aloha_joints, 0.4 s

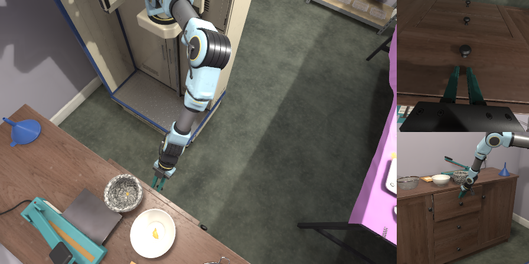R joints 31 76 -28 91 26 -7 30, 498 -698 722, -1 -60 -80, 100 0 -1, 18. Torso joints 728. Camera 692 -750 1665, -18 36 -92, 84 55 5
[0.541, 1.318, -0.491, 1.592, 0.449, -0.129, 0.529, 0.22, 0.728]

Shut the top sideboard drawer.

[0.561, 1.335, -0.504, 1.544, 0.446, -0.113, 0.523, 0.23, 0.728]
